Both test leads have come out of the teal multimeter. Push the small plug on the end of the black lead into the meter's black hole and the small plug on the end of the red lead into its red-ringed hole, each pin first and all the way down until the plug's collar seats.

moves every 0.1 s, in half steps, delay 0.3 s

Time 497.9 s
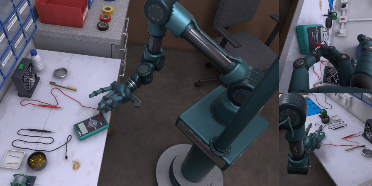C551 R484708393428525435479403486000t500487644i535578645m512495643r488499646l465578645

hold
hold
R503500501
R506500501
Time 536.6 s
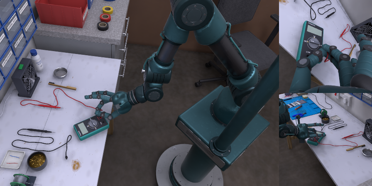C551 R482705388416553489453439564000t500493645i535577645m512500646r488502647l465578645

R502504496507506500500l500501499
R500504493514512503500
R500504488519514505500t500513494m500490496r500489495
R500502493519516505500t500516492m500489494r500487494
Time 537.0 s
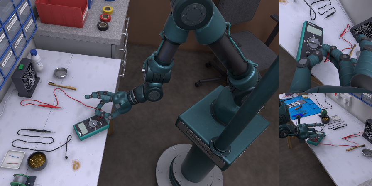C551 R482705388416553490454439565000t500493645i535578645m512500646r488502647l465577646

R500500493519516505500t500518491m500487493r500485493
R499500494520518506500t500520488m500485491r500483491
R497502495520518506500t500522487m500483491r500482490
R499500494516514507500t500523486m500483490r500481489
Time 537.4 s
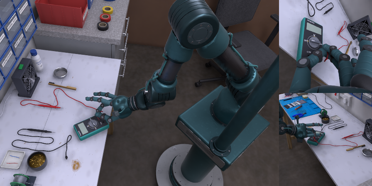C551 R482706386414551504461431561000t500493645i535578645m512500646r488502647l465578645

R498498497r500481490
Rt500521488m500484491r500483491
Rt500519489m500486492r500485492
Rt500514493i500499500m500490495r500489495l500499501
